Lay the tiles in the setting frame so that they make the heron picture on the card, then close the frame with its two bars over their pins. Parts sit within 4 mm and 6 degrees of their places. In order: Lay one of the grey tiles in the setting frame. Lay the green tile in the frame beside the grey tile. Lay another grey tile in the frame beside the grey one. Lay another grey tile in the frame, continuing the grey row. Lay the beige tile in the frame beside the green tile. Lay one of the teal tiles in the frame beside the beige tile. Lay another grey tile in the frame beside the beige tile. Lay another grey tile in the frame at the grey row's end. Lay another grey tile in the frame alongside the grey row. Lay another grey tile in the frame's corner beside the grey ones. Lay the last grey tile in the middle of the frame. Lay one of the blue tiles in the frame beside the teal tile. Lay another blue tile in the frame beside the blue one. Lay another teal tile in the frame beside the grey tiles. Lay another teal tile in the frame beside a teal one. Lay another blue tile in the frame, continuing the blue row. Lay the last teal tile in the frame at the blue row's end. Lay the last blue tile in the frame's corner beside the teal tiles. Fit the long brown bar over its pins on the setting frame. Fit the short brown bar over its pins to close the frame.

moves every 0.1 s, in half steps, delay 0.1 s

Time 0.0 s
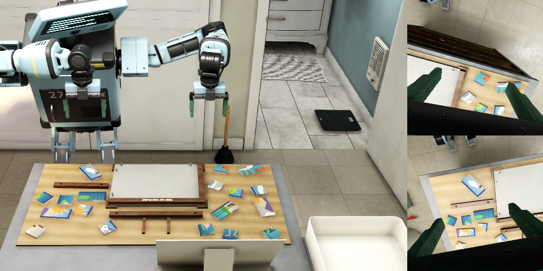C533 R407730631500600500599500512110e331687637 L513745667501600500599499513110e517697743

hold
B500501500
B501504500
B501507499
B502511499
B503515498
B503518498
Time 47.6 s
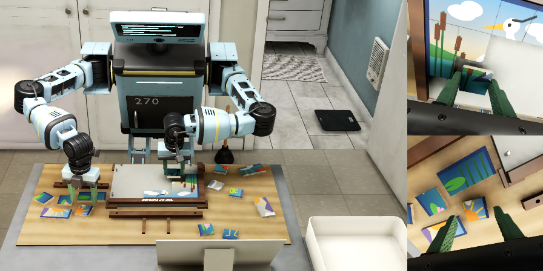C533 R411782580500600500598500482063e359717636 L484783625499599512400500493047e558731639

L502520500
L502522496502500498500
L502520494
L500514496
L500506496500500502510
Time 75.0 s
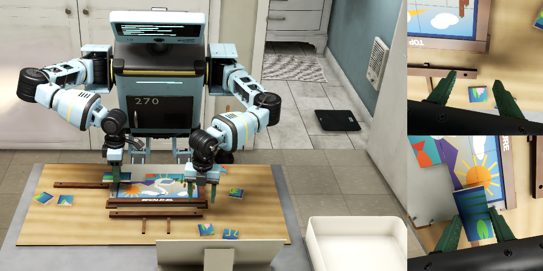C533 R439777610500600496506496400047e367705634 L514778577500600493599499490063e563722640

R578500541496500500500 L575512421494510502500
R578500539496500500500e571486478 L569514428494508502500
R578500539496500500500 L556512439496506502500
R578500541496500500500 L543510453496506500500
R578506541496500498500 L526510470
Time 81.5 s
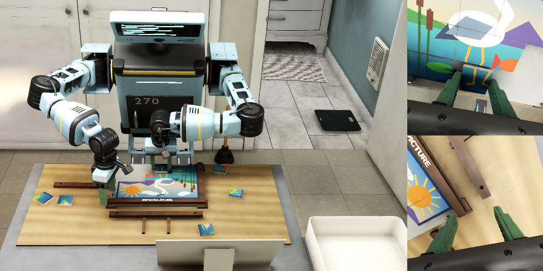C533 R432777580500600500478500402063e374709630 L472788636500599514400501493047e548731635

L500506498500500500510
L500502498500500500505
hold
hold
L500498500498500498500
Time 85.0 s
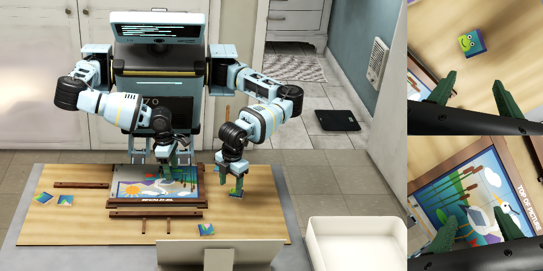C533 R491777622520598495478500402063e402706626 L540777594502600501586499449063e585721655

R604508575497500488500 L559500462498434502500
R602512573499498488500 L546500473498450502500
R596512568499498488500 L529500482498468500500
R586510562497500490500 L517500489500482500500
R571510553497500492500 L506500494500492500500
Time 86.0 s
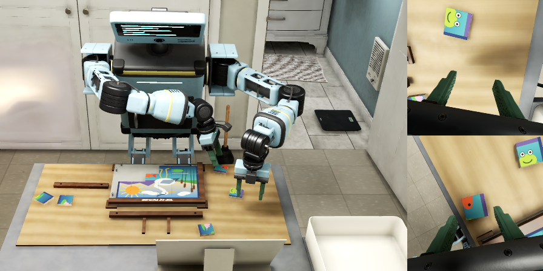C533 R524782646533594492478500402063e433712631 L550777588500600501598500482063e585721656

Re500500500
hold
R500502498
R500516498
R500530498
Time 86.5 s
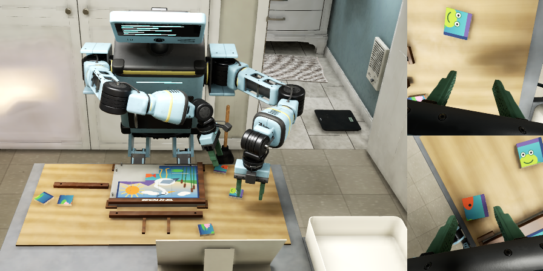C533 R524784646533594492478500402063e434713631 L550777588500600501598500482063e585721656

R500538500
R500536500
R500526500
R500516500500500500480
R500508500
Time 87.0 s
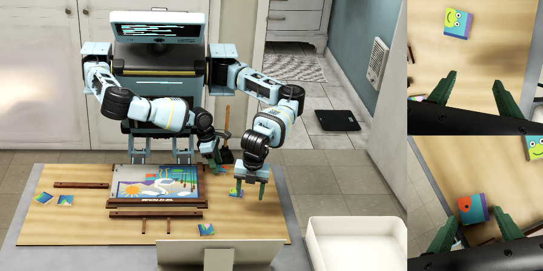C533 R524791646533594492478500402054e435717631 L550777588500600501598500482063e585721656

hold
hold
R500498500
R500488500500500500496
R498474500
R492462499
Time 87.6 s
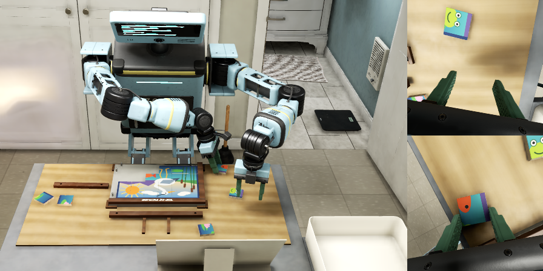C533 R524789645533594492478500402047e434716631 L550777588500600501598500482063e585721656

R484456497500498500500
R465458490500496500500
R445466485500494500500 L500500502
R421476479500492500500 L495502510
R405482474500490500500 L491504521
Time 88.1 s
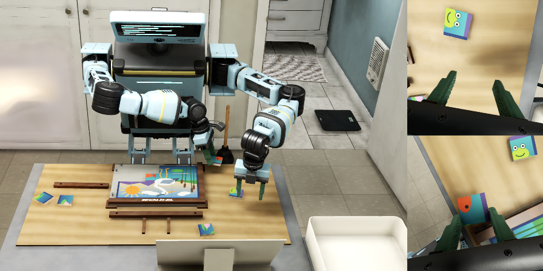C533 R512779642534594493483499402047e420710627 L549777589500600501598500482063e586721656

R394490471500488502500e389486485 L481508545
R388496471502488502500e384492493 L472510568500500502500
R388500471502488500500e378500500 L469514580
R388502471500488500500e381500511 L469516574
R386506471500488502500 L479518553
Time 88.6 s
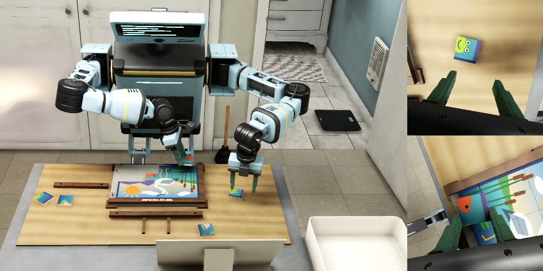C533 R481778635534594497494499400047e388709626 L543780606500600500598500482063e593723664

R388508469500490502500 L488512529
R394516471502490500500 L495510516
R403514474500490500500
R421514479500492500500e430512534
R439514484500494500500e448506529
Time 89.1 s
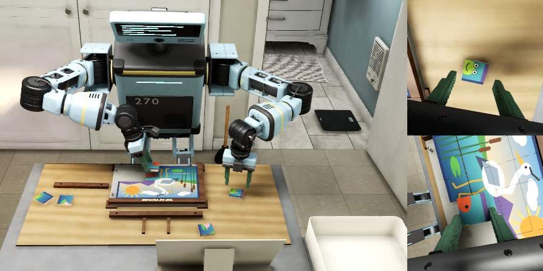C533 R454781627534594501503500400047e361713635 L541782610500600500598500482063e594723665

R461510490500496502500
R478506493
R490504495500498500500
hold
hold
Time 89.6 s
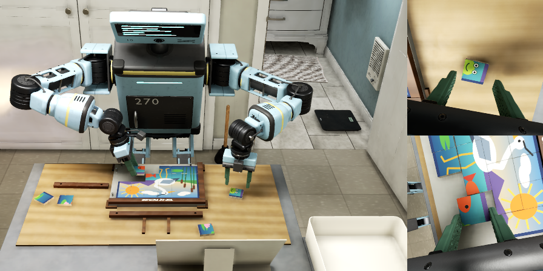C533 R448782625534594502506500400047e355714638 L541782610500600501598500482063e594723665

hold
R500514502500502500500 L498516498498500500500
R502526504 L498532498
R504528504 L498540500e498510498
R506520502 L500538500e498508498
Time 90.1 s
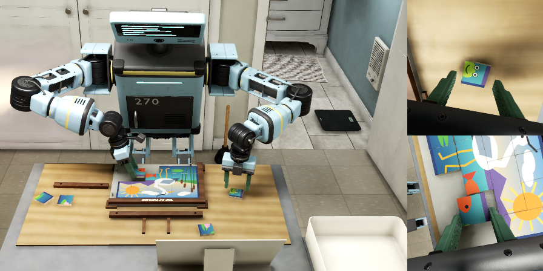C533 R449787626534594501505500400047e356716638 L541789610500600500598500482063e594725665

R504512500 L500528500
R502506498500500500510 L500518500500502500480
R502502498500500500505
L500502500
R500500500
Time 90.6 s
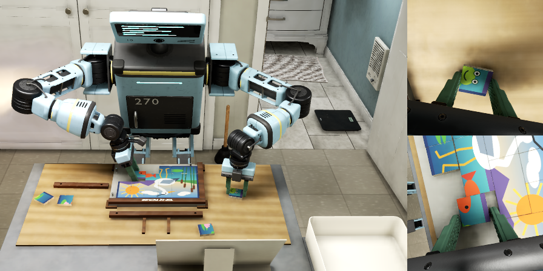C533 R449788626534594501505500400052e357717637 L541792610500600500598500481047e593727665

hold
R504500500498502504500
R508500501495502510500
R508498501488502525500
R504496498480502537500
R500494496477502541500e582450471
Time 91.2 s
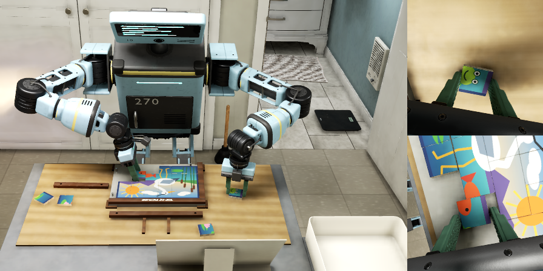C533 R450788626521598495504494400052e367712632 L541792610500600500598500481047e593727665

R501494492482504535500 L500498500
R501496486489502521500 L500488500
R499502484 L498478502
R499500482 L494460500
R501500484 L486454501500504500500
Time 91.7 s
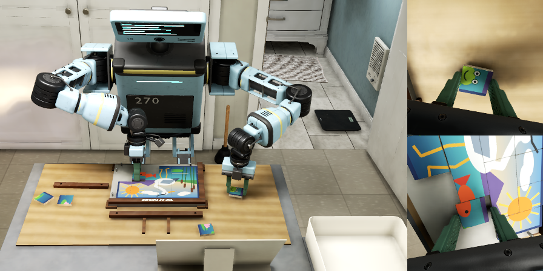C533 R450787622500599483505483402052e378707629 L540787610500600500598500481047e593724665

R501500490 L472458504500512500500
L453466507500518500500
R500498504 L435476510502522500500
R499494510 L423484511502528500500
R494478506 L415490513500532500500
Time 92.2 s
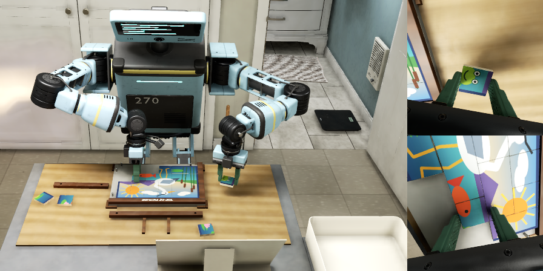C533 R451787622500599483505483402052e378706629 L528779612500600500594500466047e588722658

R484464495502500500511 L409494514500534500500e449492451
R467464484504500500500e463480518 L409498516500534500500e447492453
R448470473504502500500e448484525 L409498514500534502500e441498454
R428476461506502500500e432492532 L407498514500534502500e437498456
R413486452508500501500e424502537 L409502514500534500500
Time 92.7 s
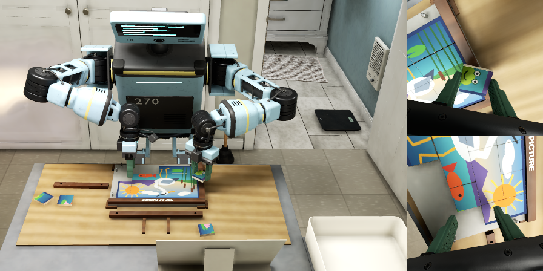C533 R439778617500599487504487401063e366702635 L501778616500600500576500436047e572721645

R403492446508500501500 L409500514500534500500
R399498446508502501500 L409500514500534500500
R397504445508502501500 L409502514500534500500
R397506443508502501500 L409506514500534502500
R403510446508502501500e464514526 L409508514500534502500e419500477
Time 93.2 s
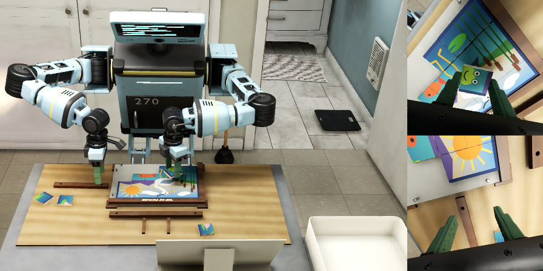C533 R412778602501600495503495400063e348707645 L476778620500600500551500414047e551722636

R413514452508500502500e477510517 L411508514498532500500
R428516461506500502500e485510509 L411508514498532500500
R444516470 L411510514500534500500
R463510480502500500500 L415508513500532500500
R479506489 L421508511500528502500
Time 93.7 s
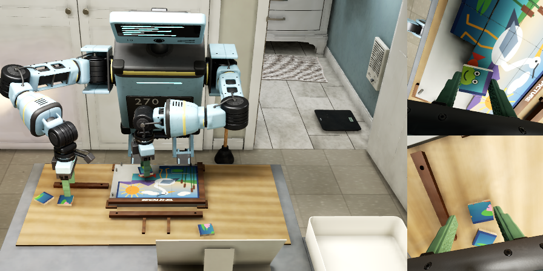C533 R394781593500600500503500400063e344710649 L454781623500600500525500403047e527723632

L437508510500524502500
L451506509500520502500
R502500500 L468504504498512500500
L482504503498506500500
hold
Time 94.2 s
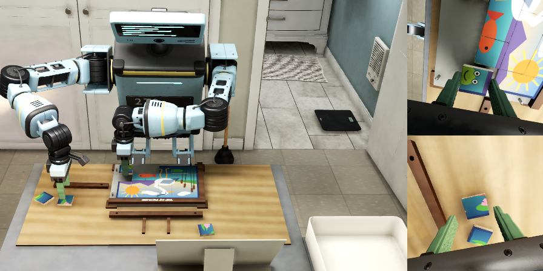C533 R393782592500600500503500400063e344710649 L439783626500600500507500400047e516725633

R500500500
hold
hold
R500516498 L500514498502500500500e498500500
R500532498 L500526498
